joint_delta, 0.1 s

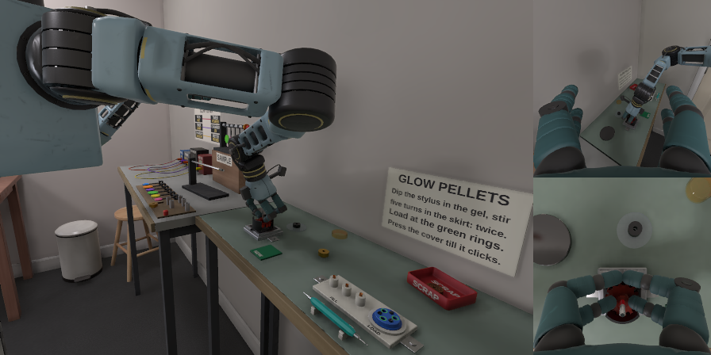R joints 84 47 -108 111 -124 70 0, 488 -185 35, 33 -9 -94, -27 -96 0, 0, tips 19 -7 109, 19 8 108, -19 15 109, -19 -15 109. L joints 26 37 -2 124 -76 67 -122, 443 93 381, 25 -96 -13, -97 -25 -4, 112, tips 19 66 131, 19 -66 131, -19 -66 131, -19 66 131. Torso joints 740. Base. Camera -57 -646 316, 73 64 -22, 66 -75 2

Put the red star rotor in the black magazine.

R500500500501500500501525t500484501i500515501m500507500r500493500 B500500500
